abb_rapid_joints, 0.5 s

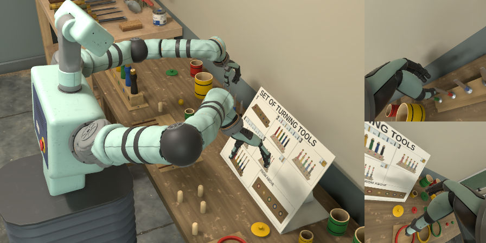R joints 133 89 -120 126 -134 92 -106, 462 -323 265, 0 0 -100, 78 -63 0, 81, tips 13 -10 103, 18 89 104, 3 90 105. L joints 80 41 -56 62 73 -87 81, 703 217 167, 0 0 -100, -95 -31 0, 24, tips 13 -21 104, 20 -57 105, 5 -58 105. Torso joints 236. Base. Camera -127 -1209 1146, 32 75 -58, 92 -40 0
T_ROB_R: MoveAbsJ [133.2,88.7,-120.3,126.5,-134.1,92.3,-106.2], vmax, fine, tool0;
T_ROB_R: g_MoveTo 80.6;
T_ROB_R: Set_thumb [12.6,-10.4,103.3];
T_ROB_R: Set_index [17.8,89.0,104.3];
T_ROB_R: Set_middle [3.4,89.6,105.3];
T_ROB_L: MoveAbsJ [80.4,40.7,-56.2,61.8,72.6,-87.2,81.2], vmax, fine, tool0;
T_ROB_L: g_MoveTo 24.0;
T_ROB_L: Set_thumb [12.7,-21.2,104.1];
T_ROB_L: Set_index [20.0,-57.5,105.0];
T_ROB_L: Set_middle [5.1,-58.1,104.8];
Set_torso [236.0];
Set_base [0.0,0.0,0.0];

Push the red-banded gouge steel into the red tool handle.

T_ROB_R: MoveAbsJ [133.1,88.6,-120.3,126.4,-134.1,92.2,-106.2], vmax, fine, tool0;
T_ROB_R: Set_thumb [12.6,-10.3,103.3];
T_ROB_L: MoveAbsJ [75.6,40.1,-57.4,63.2,67.7,-82.5,82.3], vmax, fine, tool0;
T_ROB_L: g_MoveTo 24.2;
T_ROB_L: Set_thumb [12.8,-21.6,104.1];
T_ROB_L: Set_middle [6.0,-58.4,104.9];
Set_base [-0.1,0.1,0.0];
